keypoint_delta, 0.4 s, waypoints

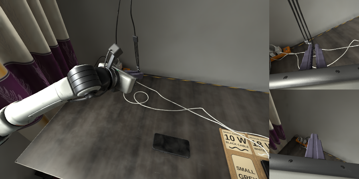R 9 -36 405, -10 50 86, 99 -1 12, 0. L 16 311 409, 51 48 71, 80 4 -60, 10. Base. Head 5 44. Camera 521, 0 69 72, 100 0 0

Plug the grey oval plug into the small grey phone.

R500550500470502496529502503 L500500500492500506508500494 B500500500 E500499
